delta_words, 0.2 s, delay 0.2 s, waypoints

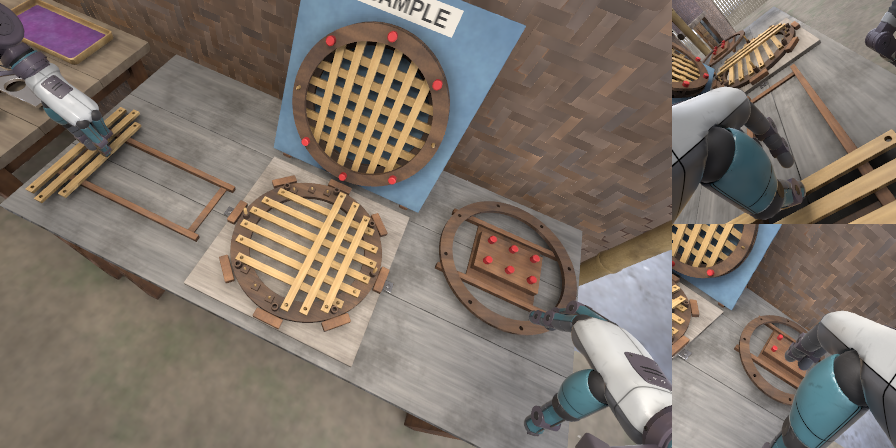R 343 453 43, 0 100 0, 37 0 93, 119, tips 21 -14 152, 30 130 154, 6 130 155. L -466 672 531, 7 100 -3, -91 8 41, 4, tips 29 -41 153, 30 -79 155, 7 -50 81. Base. Camera 729, 12 87 47, 99 -13 0

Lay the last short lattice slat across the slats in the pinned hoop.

R right 0t500500500i500500500 L right 8 down 22 near 2 tipaway 0 open 1t500500500i500500500m500500500 B500500500
